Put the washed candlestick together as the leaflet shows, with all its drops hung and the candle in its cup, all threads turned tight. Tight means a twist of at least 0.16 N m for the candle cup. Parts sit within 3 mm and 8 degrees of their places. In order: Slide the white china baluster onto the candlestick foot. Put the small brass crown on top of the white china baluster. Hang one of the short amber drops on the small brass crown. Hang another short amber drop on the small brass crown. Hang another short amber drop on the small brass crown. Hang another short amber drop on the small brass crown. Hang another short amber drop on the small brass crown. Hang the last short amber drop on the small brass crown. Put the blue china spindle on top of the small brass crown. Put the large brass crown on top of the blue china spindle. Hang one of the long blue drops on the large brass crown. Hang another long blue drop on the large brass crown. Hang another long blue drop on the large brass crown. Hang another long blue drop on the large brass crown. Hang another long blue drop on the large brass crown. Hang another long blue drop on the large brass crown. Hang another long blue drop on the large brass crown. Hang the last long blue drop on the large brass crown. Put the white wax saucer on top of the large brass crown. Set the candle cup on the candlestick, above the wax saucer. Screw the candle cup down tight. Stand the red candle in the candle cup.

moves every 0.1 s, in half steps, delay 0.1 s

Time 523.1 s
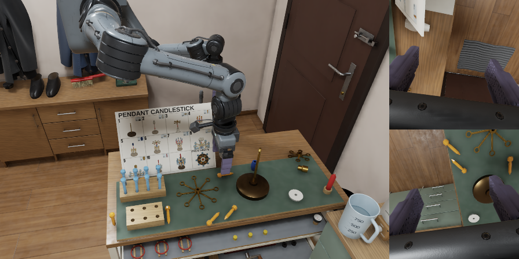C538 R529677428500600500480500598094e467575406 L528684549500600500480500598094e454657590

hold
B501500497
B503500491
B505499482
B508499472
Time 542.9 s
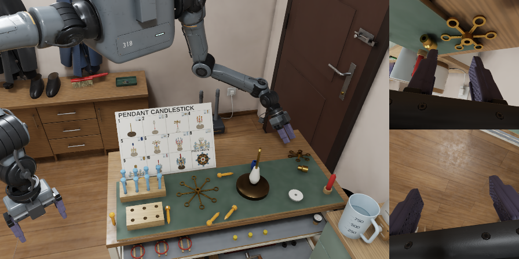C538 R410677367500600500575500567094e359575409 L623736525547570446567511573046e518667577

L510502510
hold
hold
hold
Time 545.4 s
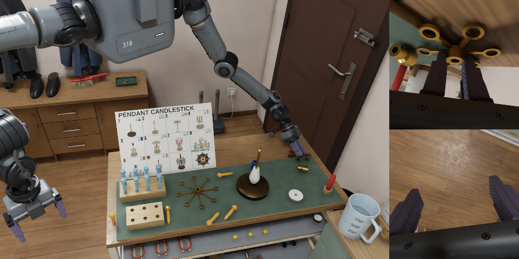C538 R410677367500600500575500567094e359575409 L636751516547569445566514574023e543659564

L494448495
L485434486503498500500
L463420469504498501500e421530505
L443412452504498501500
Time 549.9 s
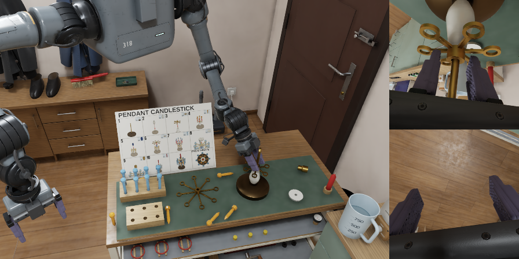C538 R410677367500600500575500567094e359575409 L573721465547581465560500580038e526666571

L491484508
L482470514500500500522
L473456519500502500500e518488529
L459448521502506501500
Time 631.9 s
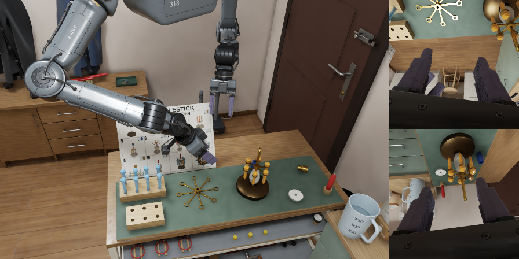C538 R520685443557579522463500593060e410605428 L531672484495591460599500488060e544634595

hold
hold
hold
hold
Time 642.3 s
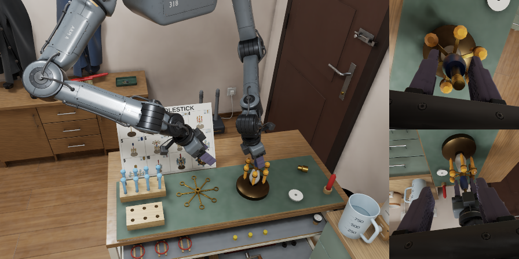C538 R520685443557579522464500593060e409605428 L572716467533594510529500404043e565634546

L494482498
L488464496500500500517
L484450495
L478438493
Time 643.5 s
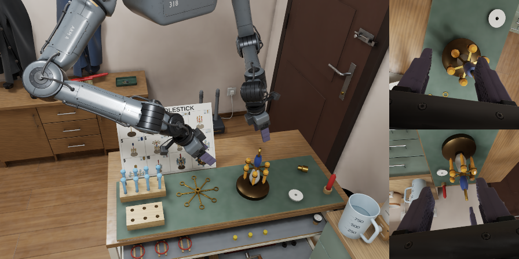C538 R520685443557579522463500593060e409605428 L578692486532594509528500404060e565635571

L571520599
L571522599500502500500
L571522599
L570524596
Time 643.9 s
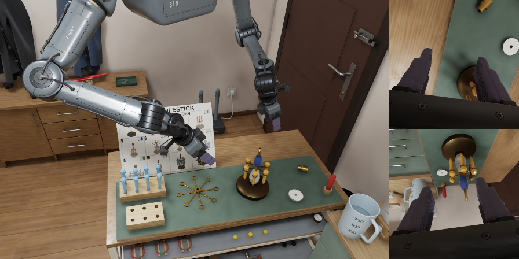C538 R520685443557579522464500593060e409605428 L592696505532594509527500404060e566633587

L567524594
L562522587
L548516566e483484542
L532510544e487490528
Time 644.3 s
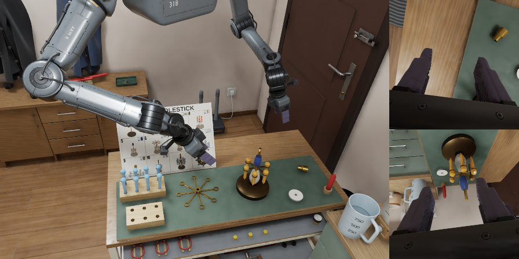C538 R520685443557579522464500593060e409605428 L606701525532594509527500404060e562628601

L513506522e496494515
L505500506e502496507
Le502498501
hold
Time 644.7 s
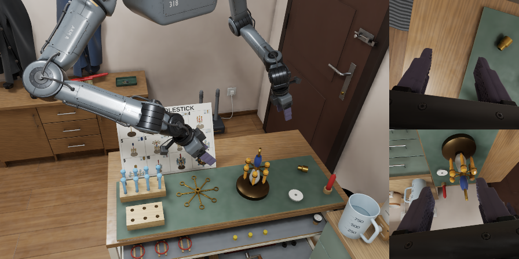C538 R520685443557579522464500593060e409605428 L609702529532594509527500404060e560627605

hold
B497496494
L500500500500502500500 B491489484
B484480472
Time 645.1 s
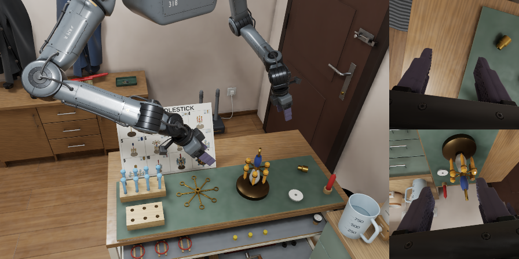C538 R518685442558579521465500594060e408605428 L609702527533594508525500403060e560627604

L494502501500500500500 B478472461
B472465451
B467459444
B464455437
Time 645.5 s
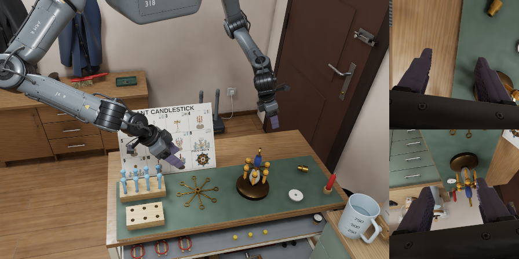C538 R489685439560579514477500597060e382605438 L590702511533594504512500401060e553626596

L497502500 B461453432
B458451428
B457449427
B458450428
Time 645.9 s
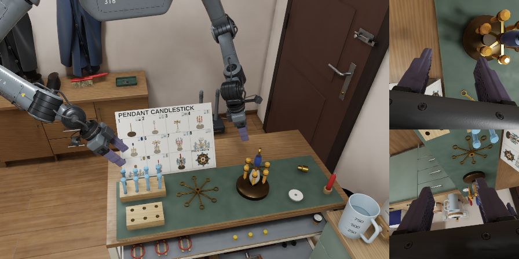C538 R442685441561579501498500600060e338605462 L555702491533594497491500400060e538626581

B460452430
B462455435
B466459441
B471464449
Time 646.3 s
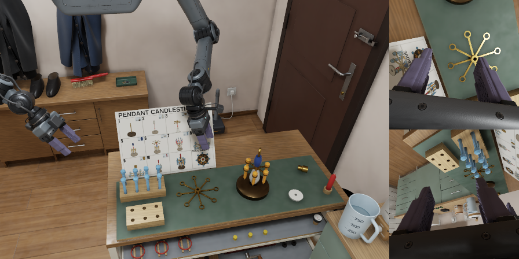C538 R396685453560579488519500598060e299605496 L517702478532594490471500404060e520626570

B476470457
B482477468
B488485479
B495494491
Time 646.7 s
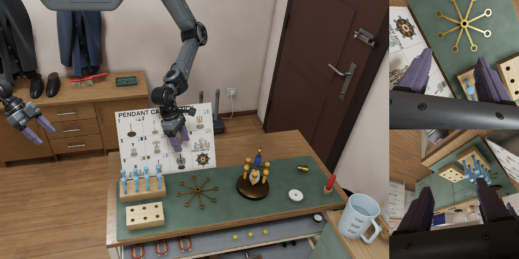C538 R372685465558579481531500595060e278605522 L495702475531594486459500409060e507626565

hold
hold
hold
hold
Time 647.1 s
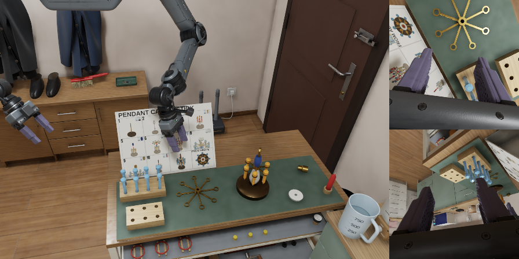C538 R371685465558579480531500595060e276605525 L494702475531594486459500409060e506626564

hold
L508516493500498500486
L518538483500496500500
L530564470500488500500
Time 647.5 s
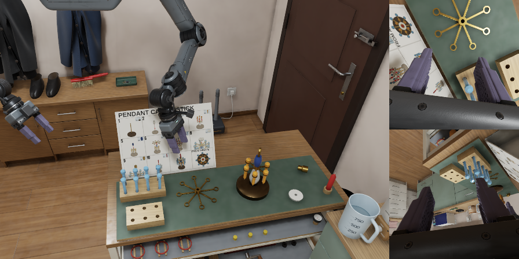C538 R371685465558579481531500595060e276605525 L495705474531594486460500409060e505626564

L539584462500480500500
L541592459500478500500
L541590459498478499500
L531570469498484499500
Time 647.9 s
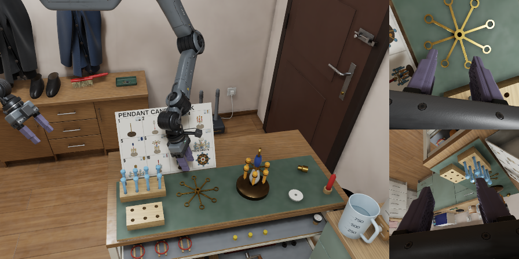C538 R371685465558579480532500595060e276605525 L504723465532594491473500404046e503630551

L520544480
L510522493
L504506498
hold
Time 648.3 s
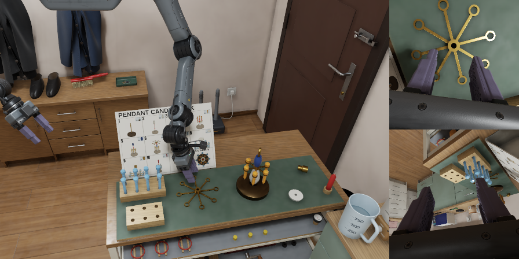C538 R371685465558579480532500595060e276605525 L508732462533594492478500402046e500631541

hold
L506516499
L512536497
L518554493
L522564494
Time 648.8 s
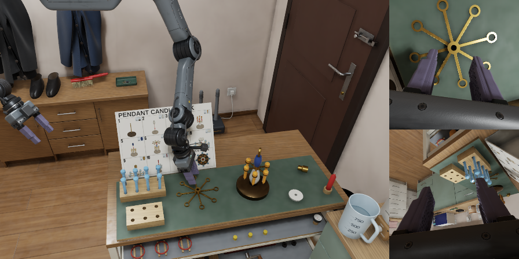C538 R371685465558579480532500595060e276605525 L509736461533594492478500402046e499631538

L519560494
L516548495
L512534497
L508524499
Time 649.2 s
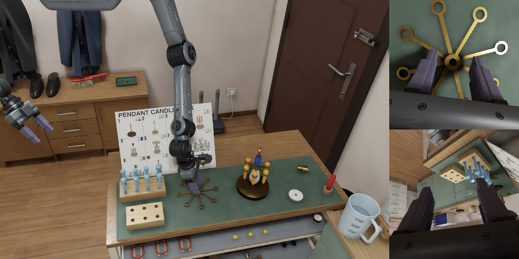C538 R371685465558579480532500595060e276605525 L513749460533594492478500402046e494631526

L504512501
hold
hold
L500500500500500500468
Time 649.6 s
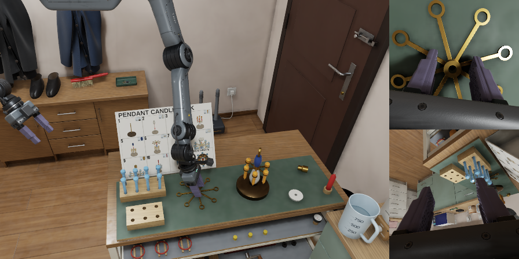C538 R371685465558579480531500595060e276605525 L515752460533594492478500403046e491631522

hold
hold
hold
hold
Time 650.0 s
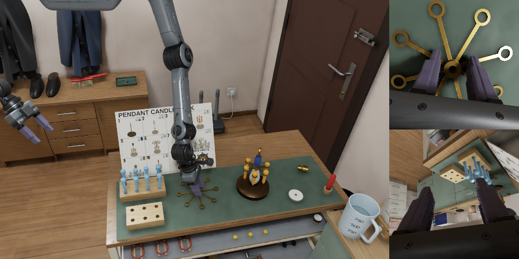C538 R371685465558579481531500595060e276605525 L515752460533594492478500403024e491631522

hold
hold
hold
L500486500500500500490
L500466500
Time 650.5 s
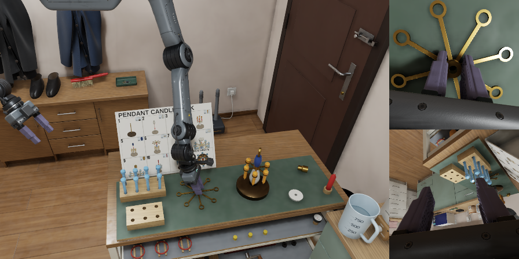C538 R371685465558579481531500595060e276605525 L515752460533594492478500402022e491631522

L504440501e536502562
L506416499499498502500
L514394501499494502500
L529378502502490501500
